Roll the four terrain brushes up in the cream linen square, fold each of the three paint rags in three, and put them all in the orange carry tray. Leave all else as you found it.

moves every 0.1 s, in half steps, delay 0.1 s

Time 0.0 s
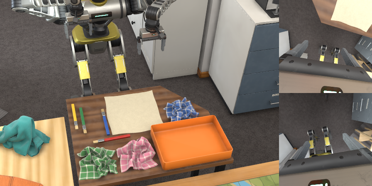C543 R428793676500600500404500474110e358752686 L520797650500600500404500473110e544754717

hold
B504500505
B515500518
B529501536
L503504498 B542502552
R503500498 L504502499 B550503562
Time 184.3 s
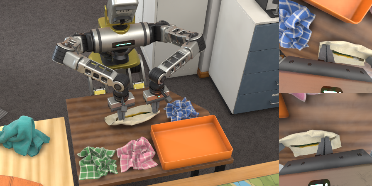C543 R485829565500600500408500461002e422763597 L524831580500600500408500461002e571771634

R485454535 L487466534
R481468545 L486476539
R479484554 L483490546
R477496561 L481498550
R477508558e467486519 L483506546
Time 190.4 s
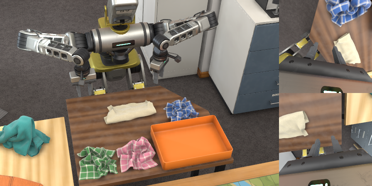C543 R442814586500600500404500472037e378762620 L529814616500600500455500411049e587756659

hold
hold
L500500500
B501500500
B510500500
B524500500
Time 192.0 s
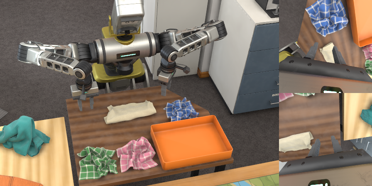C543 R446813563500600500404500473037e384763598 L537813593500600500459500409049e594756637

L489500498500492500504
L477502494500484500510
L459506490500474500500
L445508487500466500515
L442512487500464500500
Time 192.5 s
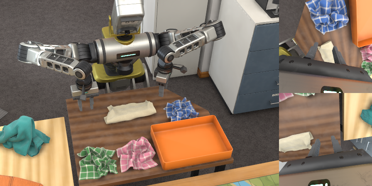C543 R446813563499600500404499473037e384763598 L532813592500600500470500405049e590754634

L444514486500466500520
L445516487500468500500e450480474
L446518489498468501504
L450520488497470500500
L452520487500472500503
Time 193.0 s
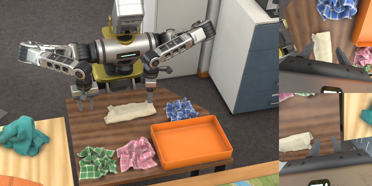C543 R446813563499600500404499473037e384763598 L516817589500600500501500400073e577749626

L452522487500474500500
L455524488500476500500
L455526488498478501500
L455530488498478501504
L459534490500480500500
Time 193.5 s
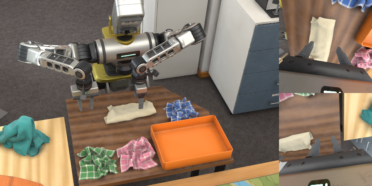C543 R446813563499600500404499473037e384763598 L504824585500600500525500403076e565749618

L466536490500484500500
L481534494
L492532499498496501500e487506492
L498532501e493504493
L500530500500500500500e494508492
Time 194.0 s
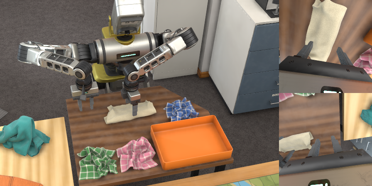C543 R446813563499600500404499473037e384763598 L496833583500600500537500407080e556752613

L500530500e496512491
L500528500e497510492
L502520499e498506494
L500514500
hold
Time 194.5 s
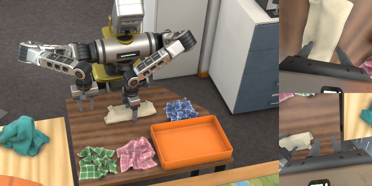C543 R446813563500600500404500473037e384763598 L496840583500600500537500407080e555754611

L500502500
hold
hold
L500500500500500500497
hold
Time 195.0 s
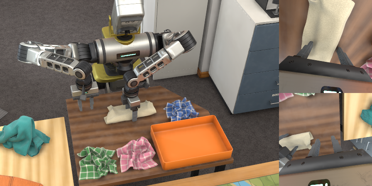C543 R446813563500600500404499473037e384763598 L496841583500600500537500407080e555754611

L500500500500500500497
hold
L500500500500500500497
hold
L500500500500500500497
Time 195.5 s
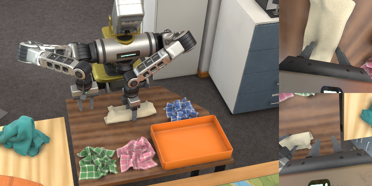C543 R446813563500600500404500473037e384763598 L496841583500600500537500407071e555754611

hold
L500500500500500500497
hold
L500500500500500500497
hold
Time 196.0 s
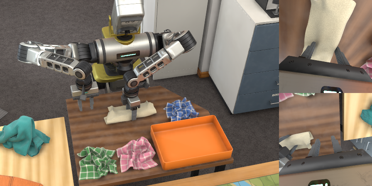C543 R446813563500600500404500473037e384763598 L496841583500600500537500407062e555754611

L500500500500500500497
hold
L500500500500500500497
hold
hold
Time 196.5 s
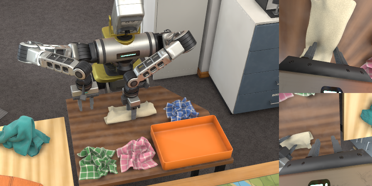C543 R446813563500600500404500473037e384763598 L496841583500600500537500407056e555754611

hold
L500500500500500500497
L500500500500500500496
hold
L500500500500500500497
hold
